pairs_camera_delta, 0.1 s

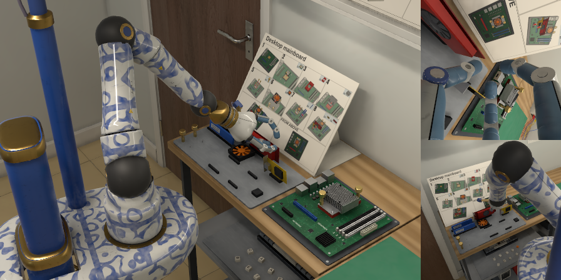R 177 5 1911, 78 42 46, 58 -20 -79, 28, tips 0 -22 146, 19 11 146, -19 11 146. Base. Camera 1212, -4 -82 -57

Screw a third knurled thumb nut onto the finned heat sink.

position x=-40 y=-18 z=+28 rotation rx=-1.1 ry=-6.6 rz=-2.3 grip=+1 index index_x=-1 index_y=-1 index_z=+0 middle middle_x=+0 middle_y=+0 middle_z=+0
